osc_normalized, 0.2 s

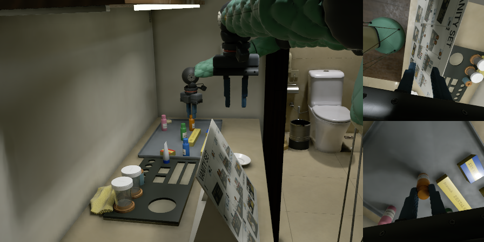R 627 -804 86, 0 0 -100, -74 68 0, 21. L 568 54 382, 0 0 -100, 97 -24 -1, 30. Base. Camera 740 921 620, -3 -95 -31, -100 5 -4

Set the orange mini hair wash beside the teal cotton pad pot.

[0.000, 0.000, 0.000, 0.001, 0.002, 0.004, 0.76, 0.002, -0.001, -0.001, 0.000, 0.000, 0.000, 0.46, 0.000, 0.000, 0.000]
